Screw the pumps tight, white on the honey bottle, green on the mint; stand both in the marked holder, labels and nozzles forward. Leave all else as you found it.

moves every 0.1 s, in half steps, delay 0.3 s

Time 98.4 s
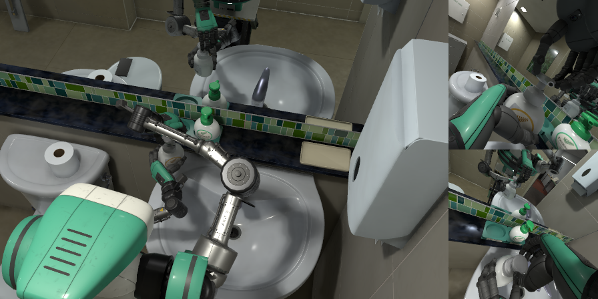C553 R456780470500600500562500578035t515522624i521572625m504571625r487569622l472570609e512736403 L457805472530526592591522464072t516500625i521411626m504414625r487415622l473413610e389830401

R500500500500522500500t502519495i499485497m501491498 L500498498500492500500
R500500498500522500500t502517496i500488497m501492498 L500500500500492500500
R500498498500514500500t501515497i500489498m501493498 L500498500500494500500
Rt501513497i500490498m500494498
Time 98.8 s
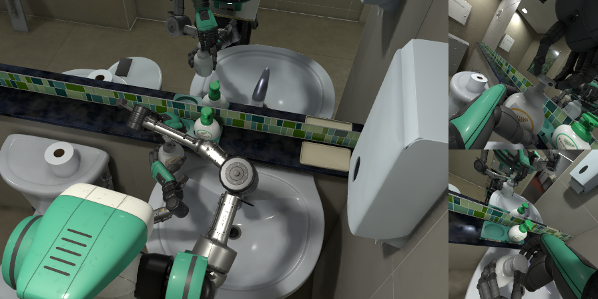C553 R456780470500600500567500574033t515524624i521573625m503571625r487566622l472568609e511736403 L457804472528526593591523466072t515500625i521411626m504414625r487415622l473413610e390829401

R500498500500502498500t501512497i499491498 L500498498
Rt501512498m500495499
hold
Rt502511498i500493499
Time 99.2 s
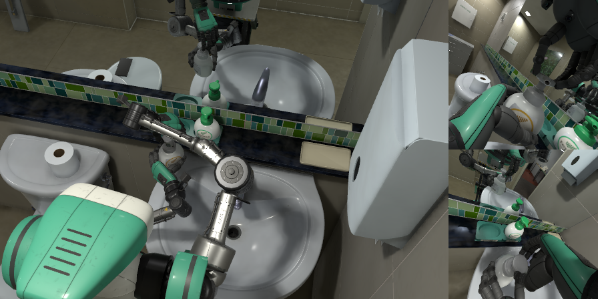C553 R456780470500600500574500567034t514523624i522572625m504571625r487565622l472568609e508736404 L457805472524526594593522470072t515500625i521411626m504414625r487415622l473413610e392829401

Rt501505499i500497499m500498499
R500498500t500500499i500501500m500501500
Rt500499500i500501500r500501500l500501500
Rt500499500i500502500m500502500r500503500l500503500
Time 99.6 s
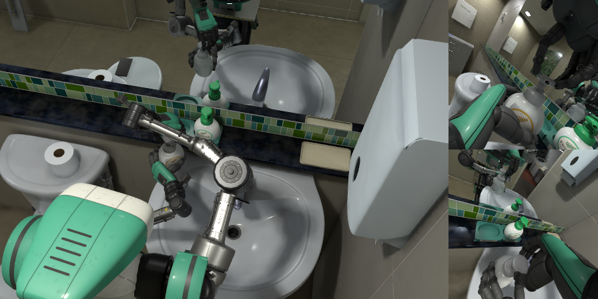C553 R456780470501600500575500566034t514522624i521572625m504571625r487565622l472568609e508736404 L457804472524526594593522470072t515500625i521411626m504414625r487415622l473413610e392829401

R500496500t500498500i500502500m500503500r500504500l500504500
R500490500t500496500i500504500m500505500r500506500l500506500
R498478498t501490500i500509500m500510500r500512500l500515500
R500464498t501489500i500511500m500511500r500517500l500517500
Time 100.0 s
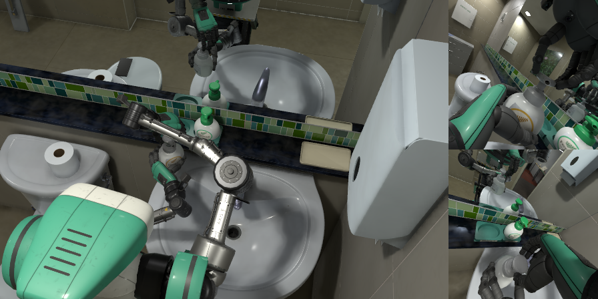C553 R456780470501600500575500566038t514520624i521574625m503573626r487566622l472569609e508736404 L457804472524526594593522470072t515500625i521411626m504414625r487415622l473413610e392829401

R511454495r500513500e502476486
R527450491r500508500e511462473 L500498500
R550456486e532464464 L499498508500504500500
R573462480 L500496518500508500500t502465498
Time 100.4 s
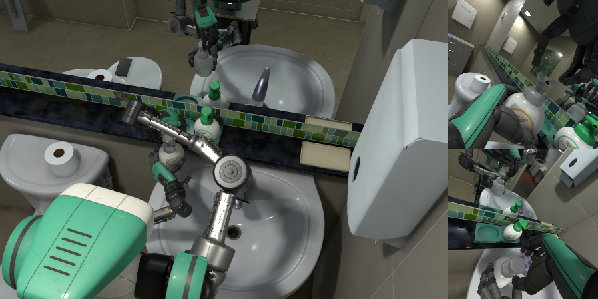C553 R456775470501600500575500567056t515512624i522583625m503582626r487579622l472584610e507734404 L457805472524526594593523470072t515500625i521411626m504414625r487415622l473413610e392829401

R583470478 L502496538500518502500
R583474478 L503498561500528504500e457492527
R565482481m501500500 L501498581500536504500e443486536
R542488487 L501498595500542502500e439480537
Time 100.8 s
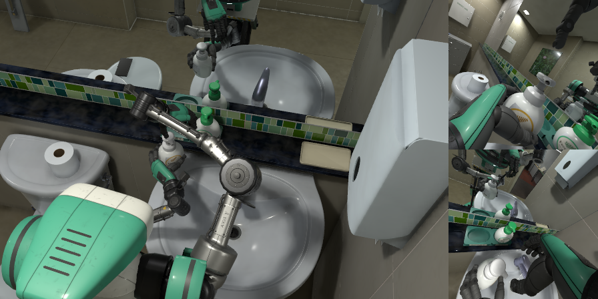C553 R466766467501600500575499566063t515508624i522586625m503586625r487587622l472589609e514728397 L457804474527526593592522467072t515500625i521411626m504414625r487415622l473413610e391829402

R519492494500500500500 L500498601500546502500e439474539
R506498499 L500496601500546504500e443466542
L501496593500542504500e453464539
L501494581500536502500e466464534
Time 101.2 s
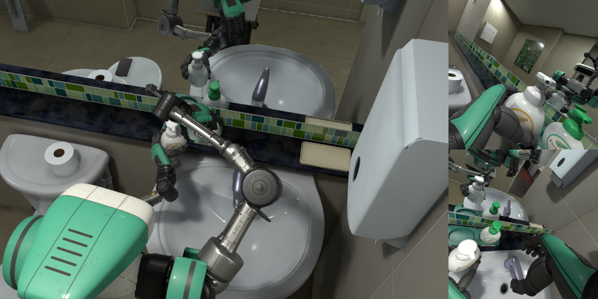C553 R481762463500600500575500567064t515508624i522586625m504586626r487587622l472589609e525728390 L459804490548527583580525445072t515500625i521411626m504414625r487415622l473413610e380826409

L501496557500528502500e477470527
L500494536500518502500
L498496518
R498498498 L497496506500502500500
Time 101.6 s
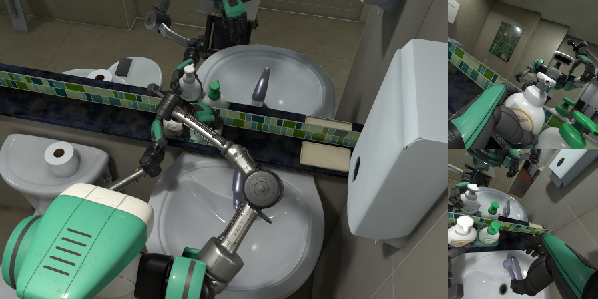C553 R482761463500600500575500567064t515508624i522586625m504586626r487587622l472589609e526728389 L461804510571528564559526423072t515500625i521411626m504414625r487415622l473413610e371819417

hold
hold
L498506496
L498514496
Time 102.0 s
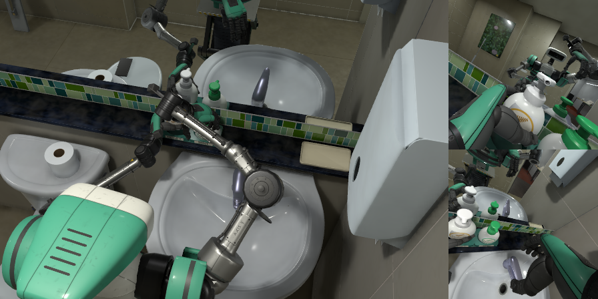C553 R482761463500600500575500567064t515508624i522586625m504586626r487587622l472589609e525728389 L461804515576529558552527419072t515500625i521411626m504414625r487415622l473413610e369816419

L498522496
L498524496
L500524496
L500522498
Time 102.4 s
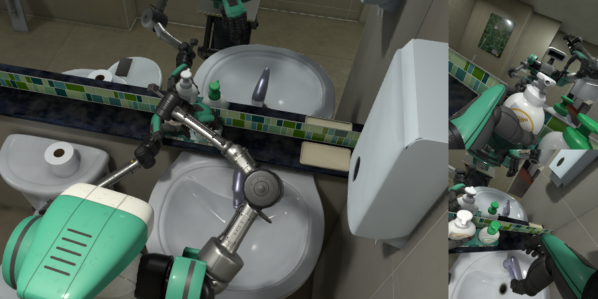C553 R482761463500600500575500567064t515508624i522586625m504586626r487587622l472589609e525728389 L461805514576529558552527419072t515500625i521411626m504414625r487415622l473413610e369817419

L500518500t503464498i499514500r500504499
L500510500
hold
L498500498
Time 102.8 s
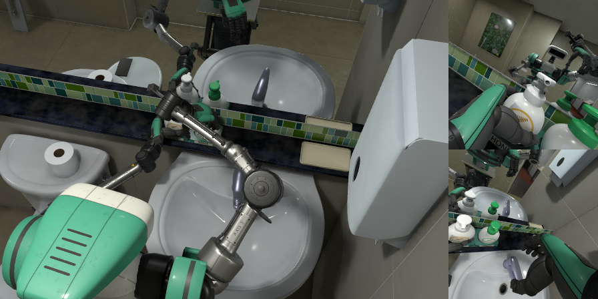C553 R482761463500600500575500567064t515508624i522586625m504586626r487587622l472589609e525728389 L461811514576529558552527419072t515500625i521411626m504414625r487415622l473413610e370819417

hold
hold
L500500500t501473500i500509501m501509499r501502500
Lt500491501i500503501m500503500r500501500l499500500
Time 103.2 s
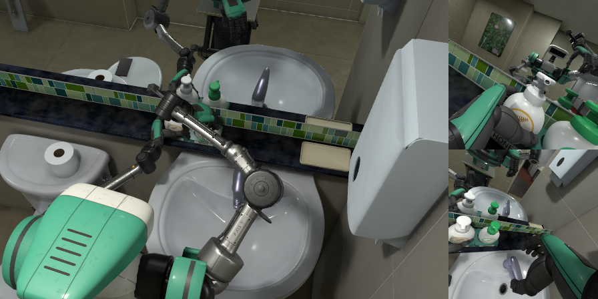C553 R482761463500600500575500567064t515508624i522586625m504586626r487587622l472589609e525728389 L461812514576529558552527419072t516500625i520412626m503414625r487415621l473413610e370819416

Lt500501500i500499500m500499500r500499500l500499500
Lt500501500m500499500r500499500
Lt501500501i500499500m500498500r500498500l499497499
Lt501500501i500499500m500498500r500497500
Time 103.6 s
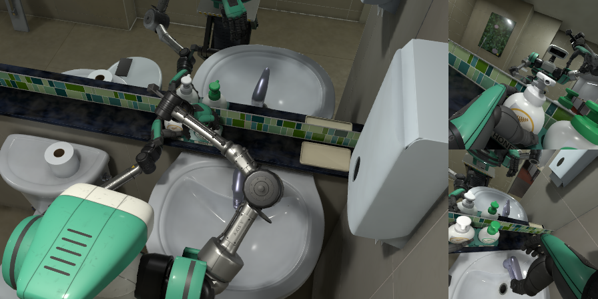C553 R482761463500600500575500567064t515508624i522586625m504586626r487587622l472589609e525728389 L461812514576529558552527419074t516501625i520410626m503414625r487415621l474413610e370819416

Lt500503500i500493500m500492500r500493500l499494498
Lt500506498i501487498m500482500r500486500l498486494
Lt500507498i501487498m501484500r500484500l498485493
Lt500505498i501493498l499491495
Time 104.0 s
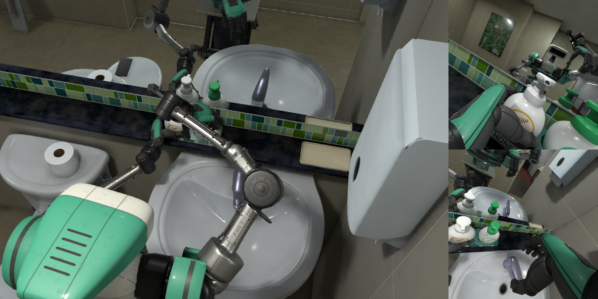C553 R482761463500600500575500567064t515508624i522586625m504586626r487587622l472589609e525728389 L461812514576529558552527419081t516506625i520408626m503411625r487412621l474411609e370819416

Li500498500r501494500
hold
Lt499500500l500501501
hold
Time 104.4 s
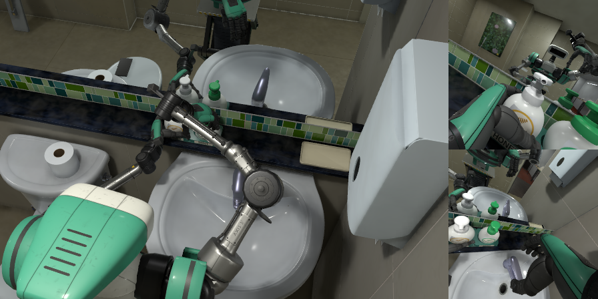C553 R482761463500600500575500567064t515508624i522586625m504586626r487587622l472589609e525728389 L461812514576529558552527419096t516512623i521394624m504395626r487397621l472397603e370819416

Ll500500501
hold
Ll500499499
hold
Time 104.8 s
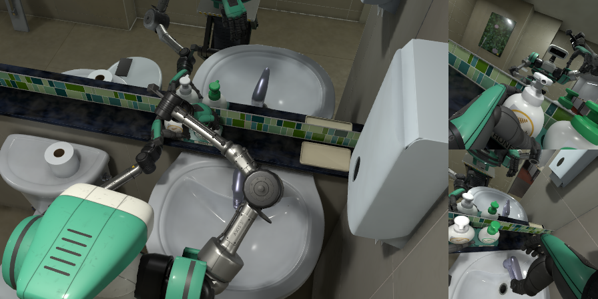C553 R482761463500600500575500567064t515508624i522586625m504586626r487587622l472589609e525728389 L461812514576529558552527419096t515512623i521394624m504393625r488393621l472396603e370819416

hold
hold
hold
hold
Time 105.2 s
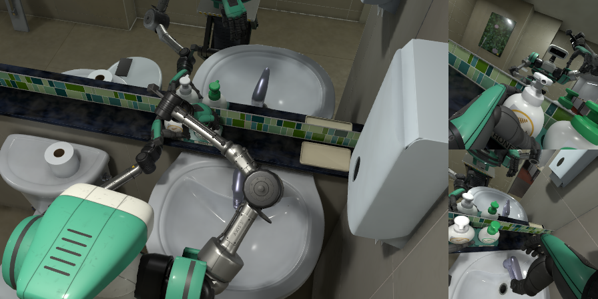C553 R482761463500600500575500567064t515508624i522586625m504586626r487587622l472589609e525728389 L461812514576529558552527419096t515512623i521394624m504393625r488393621l473398604e370819416

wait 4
L500498500
hold
hold
L500498500
hold
L498496500
hold
L494496497
L489494493e482496500
L480492484
L469486476
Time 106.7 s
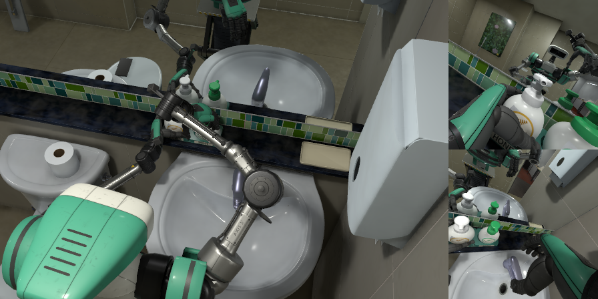C553 R482761463500600500575500567064t515508624i522586625m504586626r487587622l472589609e525728389 L461812514576529558552527419096t515512623i521394624m504393625r488393621l473399604e370819416

L459482469
L454478462
L455478452e440496479
L459478441e440496477
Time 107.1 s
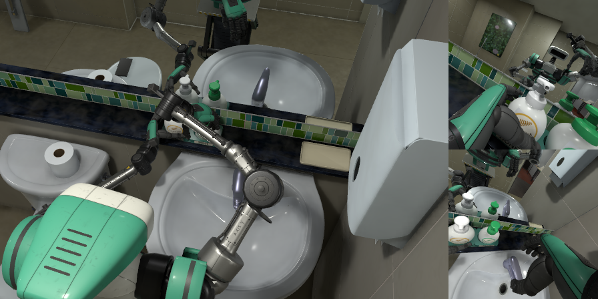C553 R482761463500600500575500567064t515508624i522586625m504586626r487587622l472589609e525728389 L456810511576529558552527419096t515512623i521394624m504393625r488393621l473398604e364819415

L472482430e449502472
L482488429e463506470
L490492445e475504477
L496496461
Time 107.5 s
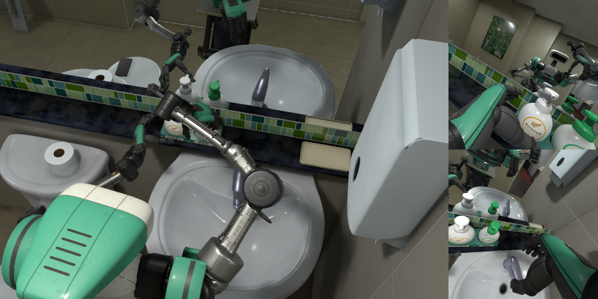C553 R482761463500600500575500567064t515508624i522586625m504586626r487587622l472589609e525728389 L446805501576529558552527419096t515512623i521394624m504393625r488393621l473398604e352819411

L500500482
hold
hold
hold
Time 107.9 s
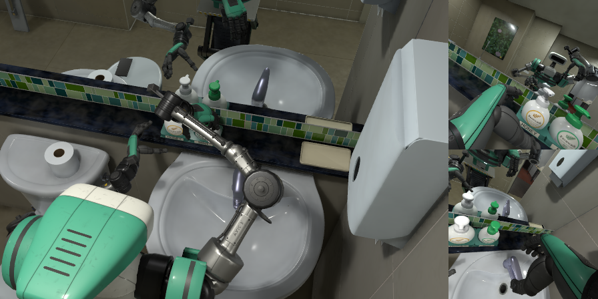C553 R482761463500600500575500567064t515508624i522586625m504586626r487587622l472589609e525728389 L443804488576529558552527419096t515512623i521394624m504393625r488393621l473398604e346820406

L500498498
hold
hold
hold
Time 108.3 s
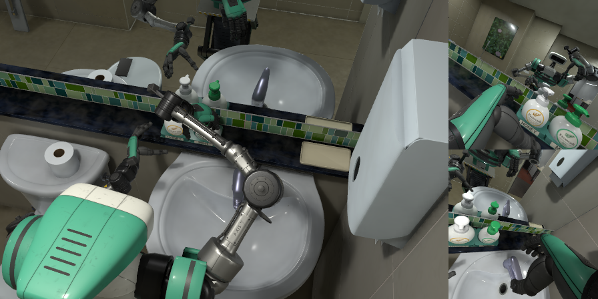C553 R482761463500600500575500567064t515508624i522586625m504586626r487587622l472589609e525728389 L444804488576529558552527419096t515512623i521394624m504393625r488393621l473398603e346820405

hold
hold
hold
hold
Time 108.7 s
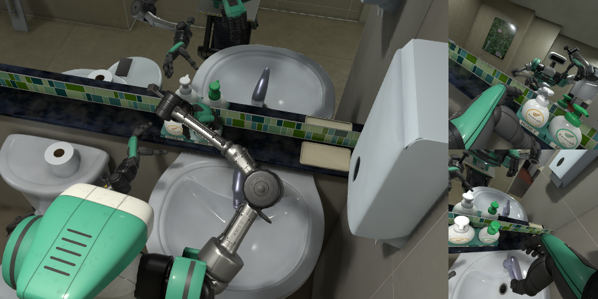C553 R482761463500600500575500567064t515508624i522586625m504586626r487587622l472589609e525728389 L444804488576529558552527419096t515512623i521394624m504393625r488393621l473398603e346820405

hold
hold
hold
hold
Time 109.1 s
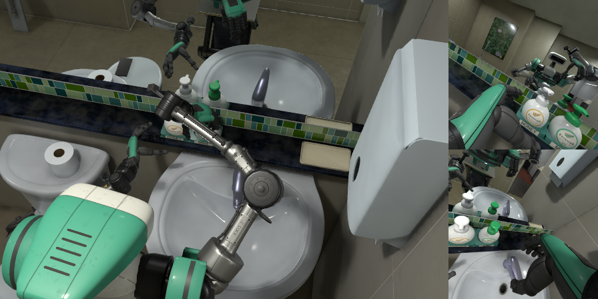C553 R482761463500600500575500567064t515508624i522586625m504586626r487587622l472589609e525728389 L444804488576529558552527419096t515512623i521394624m504393625r488393621l473397603e346820405

done
